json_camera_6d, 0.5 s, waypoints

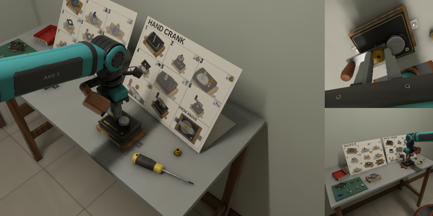R -151 10 989, 0 71 71, 60 57 -57, 22. Base. Camera 1602, 0 -71 -71
{"arm": {"position": [-0.151, 0.010, 0.989], "rotation": [0.802, -0.421, 0.422, 0.597, 0.569, -0.566], "gripper": 0.022}, "base": [0.000, 0.000, 0.000]}

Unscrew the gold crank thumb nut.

{"arm": {"position": [-0.150, 0.011, 0.989], "rotation": [0.796, -0.429, 0.428, 0.606, 0.557, -0.568], "gripper": 0.035}, "base": [0.000, 0.000, 0.000]}
